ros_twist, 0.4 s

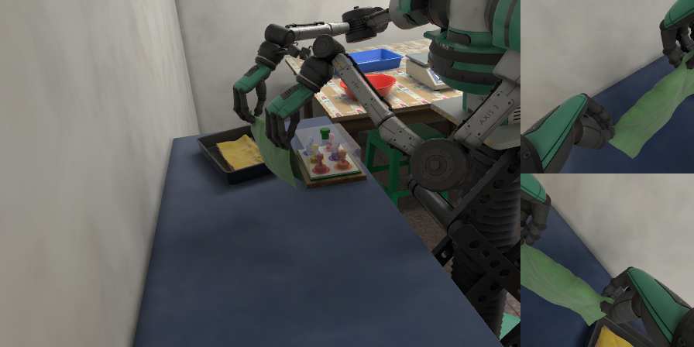R 507 -236 224, 3 4 -100, 94 35 5, 0, tips 16 41 123, 21 54 125, 4 57 125, -12 51 122, -27 53 109. L 456 -48 222, 3 -4 -100, -99 -13 -3, 0, tips 16 -40 124, 21 -53 125, 5 -52 124, -13 -47 121, -28 -49 109. Base. Camera 573 878 608, -5 -90 -44, -99 11 -11

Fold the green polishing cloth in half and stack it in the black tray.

right_twist: {linear: {x: 0.000, y: 0.000, z: 0.000}, angular: {x: 0.00, y: 0.00, z: 0.00}}
right_gripper: {position: 0.000}
right_thumb: {thumb_x: 0.000, thumb_y: 0.000, thumb_z: 0.000}
right_index: {index_x: 0.000, index_y: 0.000, index_z: 0.000}
right_middle: {middle_x: 0.000, middle_y: 0.000, middle_z: 0.000}
right_ring: {ring_x: 0.000, ring_y: 0.000, ring_z: 0.000}
right_little: {little_x: 0.000, little_y: 0.000, little_z: 0.000}
left_twist: {linear: {x: 0.000, y: 0.000, z: 0.000}, angular: {x: 0.00, y: 0.00, z: 0.00}}
left_gripper: {position: 0.000}
left_thumb: {thumb_x: 0.000, thumb_y: 0.000, thumb_z: 0.000}
left_index: {index_x: 0.000, index_y: 0.000, index_z: 0.000}
left_middle: {middle_x: 0.000, middle_y: 0.000, middle_z: 0.000}
left_ring: {ring_x: 0.000, ring_y: 0.000, ring_z: 0.000}
left_little: {little_x: 0.000, little_y: 0.000, little_z: 0.000}
cmd_vel: {linear: {x: -0.008, y: -0.206}, angular: {z: -0.001}}
